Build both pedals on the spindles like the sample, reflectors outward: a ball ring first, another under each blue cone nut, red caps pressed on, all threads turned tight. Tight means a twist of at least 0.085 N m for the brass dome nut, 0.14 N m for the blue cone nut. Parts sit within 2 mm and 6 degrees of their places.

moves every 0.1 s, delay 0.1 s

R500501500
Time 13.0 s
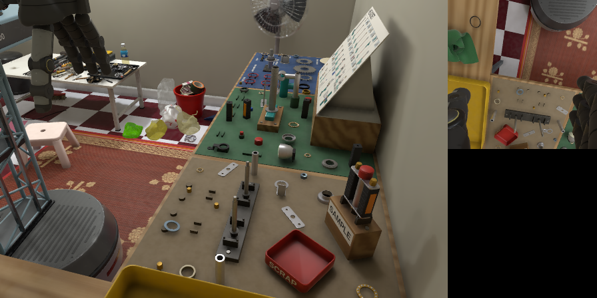C533 R426557403500600501511499599152t500408676i530590678m500590678r470590678e349415448

Ri500503499r500503499
Ri500513494r500513494
Ri500520490r500520490
Ri500528482r500528482
Ri500522485r500522485
Ri500515489r500515489
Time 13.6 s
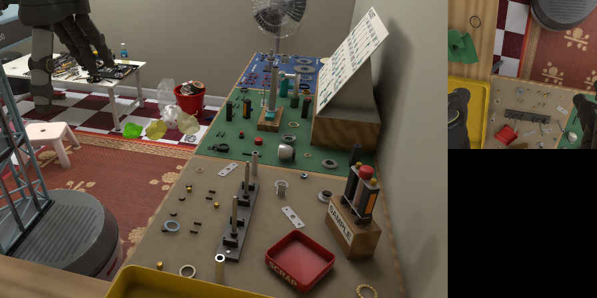C533 R426557403500600501511499599152t500407676i530614666m500590678r470614666e349415448

Ri500507494r500507494
hold
hold
R500500500t500504500m500497500
R500499500t500507500m500493500
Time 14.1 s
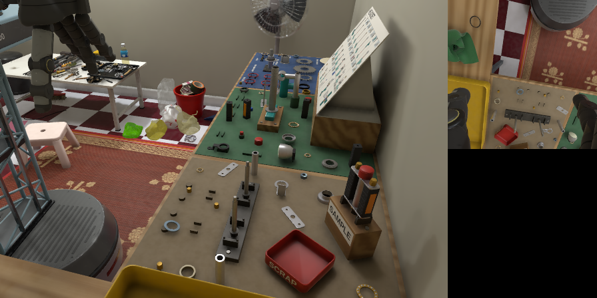C533 R426557403500600501511499599152t500407676i530621660m500590678r470621660e349415448

R500498500t500510500m500490500
Rt500511500m500490500
Rt500510499m500490499
Rt500508499m500490499
Rt500506499m500489499
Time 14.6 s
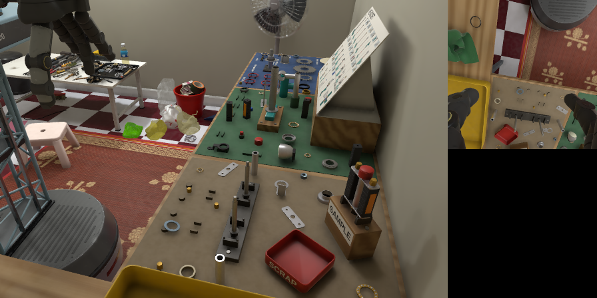C533 R426556403500600501511499599129t500422676i530621660m500575678r470621660e349415448

Rt500506500m500489500
Rt500507500m500489500
R500502501t500508500m500489500
Rt500508500m500489500
R500502500t500509500m500489500
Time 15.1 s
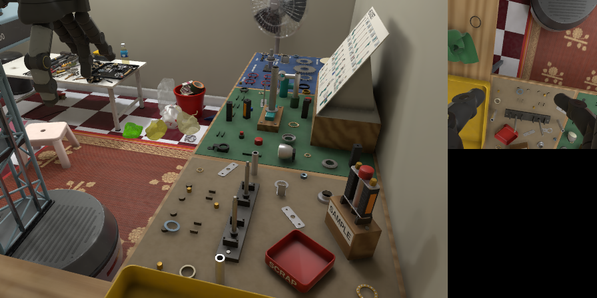C533 R426557403500600501511499599106t500430676i530621660m500560678r470621660e349415448

Rt500509500m500488498
Rt500509500m500488493
Rt500509500m500488488
Rt500509500m500489485 B505500500
Rt500509500m500490489 B516500500
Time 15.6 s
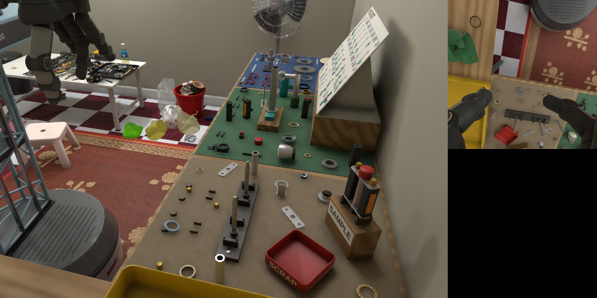C533 R426557403500600501511499599072t500443676i530621660m500539669r470621660e349415448

Rt500509496m500490494 B529500500
Rt500510491m500490498 B541500500
Rt500511486m500494499 B551500500
Rt500511485m500495500 B558500500
Rt500511489 B563500500
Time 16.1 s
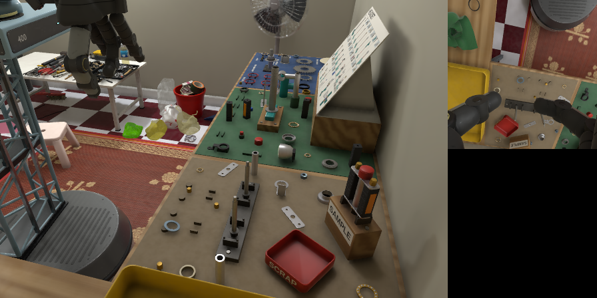C533 R442557402500600501511499599045t500457668i530621660m500526660r470621660e365415446

Rt500509494 B565500500
Rt500507499 B565500500
Rt500506501 B560500500
Rt500506501 B553500500
Rt500504500i500503497m500497499r500503497 B544500500
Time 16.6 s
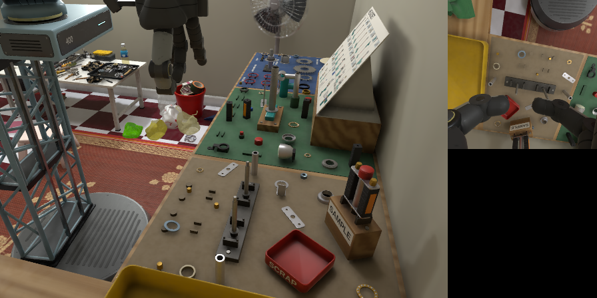C533 R479557397500600501511499599029t500471658i530621660m500523660r470621660e398415442

Rt500499500i500504496m500499500r500504496 B534500500
Rt500499500 B521500500
Rt500501500i500503497m500501500r500503497
hold
hold
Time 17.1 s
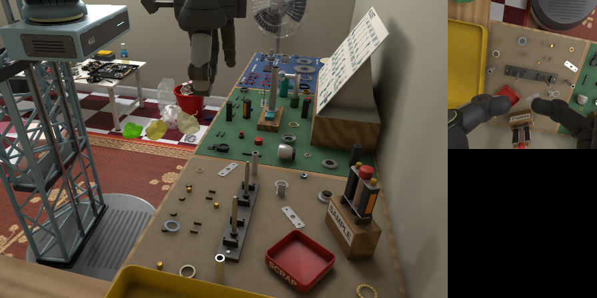C533 R491557396499600501511499599026t500472658i530620661m500522660r470620661e414415441

Ri500503497r500503497
Rt500501500i500503497r500503497
Ri500503497r500503497
Ri500507494r500507494
hold
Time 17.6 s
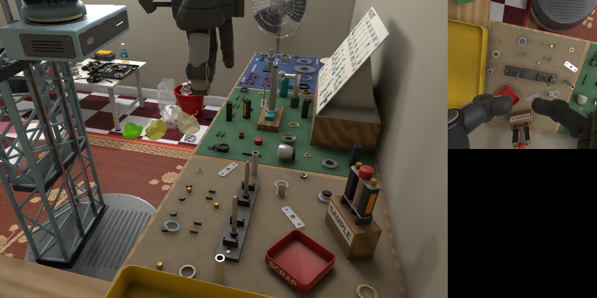C533 R490557396500600501511499599025t500474658i530617663m500523660r470617663e413415441

hold
R499509506500499500500
R498518513500497500500
R496531523500494500500
R495541530500492500500
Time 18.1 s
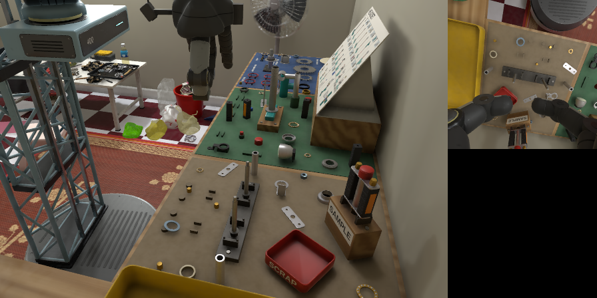C533 R490562399500600501508499600025t500474658i530625657m500523660r470625657e414415440

R494548536500491500500
R494551538500491500500
R493552540500490500500
R494552540500490499500
R494553539500490499500
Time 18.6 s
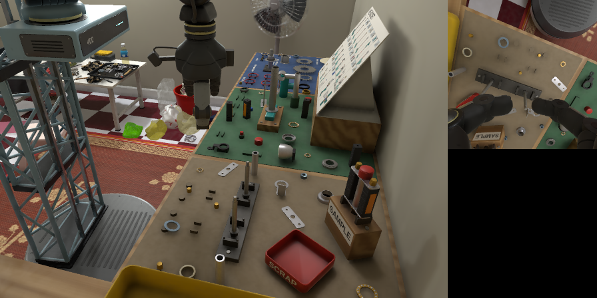C533 R486587419499600501491499600025t500475658i530625657m500523660r470625657e425421437

R493552539500491500500
R494547535500492500500
R495541532500492500500
R495538529500493500500
R495535527500493500500
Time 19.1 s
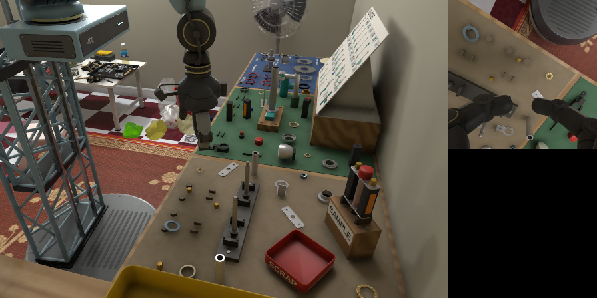C533 R483612437500600501476499597025t500475658i530625657m500523660r470625657e447432439

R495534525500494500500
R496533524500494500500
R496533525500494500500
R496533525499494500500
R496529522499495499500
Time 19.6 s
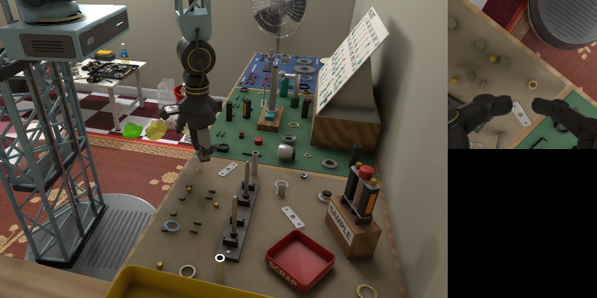C533 R481628449499600501466499594025t500475658i530625657m500523660r470625657e469444451

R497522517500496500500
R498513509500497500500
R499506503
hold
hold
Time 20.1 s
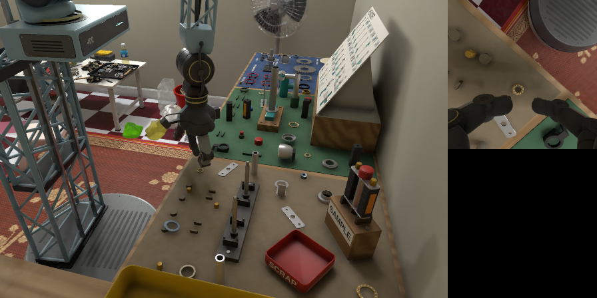C533 R480637456500600500460500592025t500475658i530625657m500523660r470625657e482453464

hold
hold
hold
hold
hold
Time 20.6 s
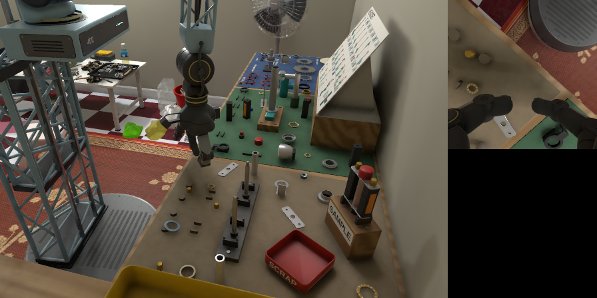C533 R480637456500600500460500592025t500475658i530625657m500523660r470625657e482453464

hold
R500490500
R500478501500501500500
R500464508500507500500
R501458517500516500500
R502466532500529500500
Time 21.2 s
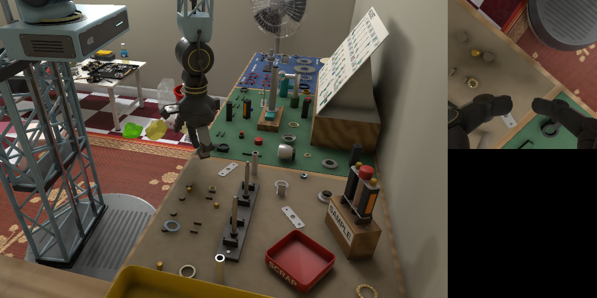C533 R480628458500600500464500593025t500475658i530625657m500523660r470625657e475444463

R503482545501540500500
R504495552501546501500
R504500552501548501500
R503501552500547500500
R504501552500547500500
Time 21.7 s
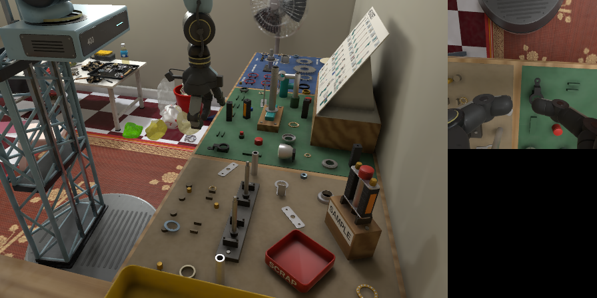C533 R481618479500600500534500594025t500475658i530625657m500523660r470625657e470435481

R505501552501547500500
R507501551501546500500
R509501549501544500500
R511501548500541500500
R512501543500537500500
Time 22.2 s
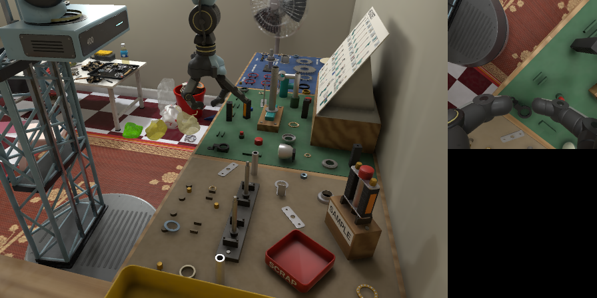C533 R484618506500600500593500536025t500475658i530625657m500523660r470625657e471435506

R513501539501533500500e491502545
R514501537501532500500e489503545
R515501538501532500500e487504548
R515501538500530499500e484506548
R515501534500528499500e483507547
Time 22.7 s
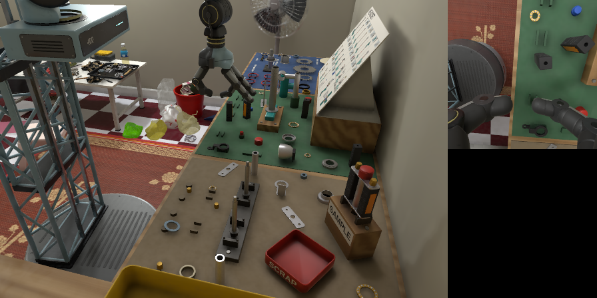C533 R492618527499600500596501474025t500475658i530625657m500523660r470625657e467437531

R516501533500528500500e482509548
R519501535500528500500
R520501536500529500500
R521501536500529500500
R523501538500531499500
